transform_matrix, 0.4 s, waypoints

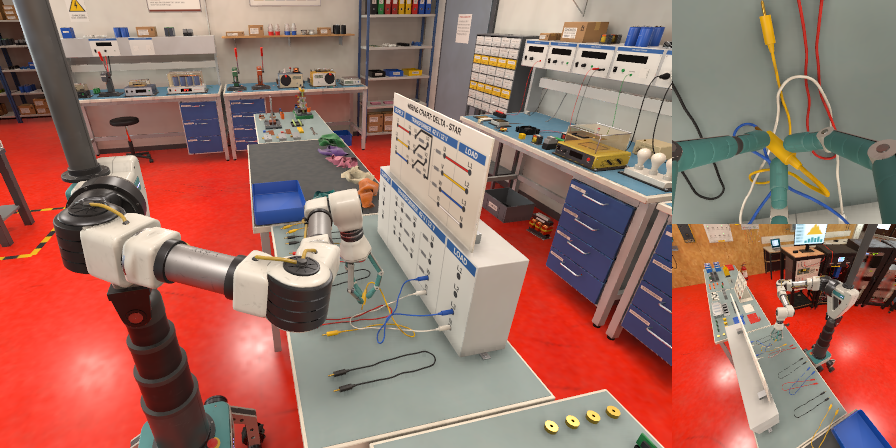R 587 -90 931, 18 0 -98, 67 74 12, 15, tips 0 -21 199, 10 1 196, -11 1 196. Base. Camera 283 -884 1619, 24 85 -48, 96 -28 -1
matrix: -0.723 0.666 0.181 0.587 0.677 0.736 -0.002 -0.090 -0.134 0.121 -0.983 0.931; gripper: 0.015; thumb: 0.000 -0.021 0.199; index: 0.010 0.001 0.196; middle: -0.011 0.001 0.196
base: 0.000 0.000 0.000

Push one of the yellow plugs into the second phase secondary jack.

matrix: -0.889 -0.069 0.453 0.637 -0.088 0.996 -0.021 -0.064 -0.450 -0.059 -0.891 0.960; gripper: 0.012; thumb: 0.000 -0.020 0.199; index: -0.008 0.000 0.190; middle: 0.008 -0.002 0.189
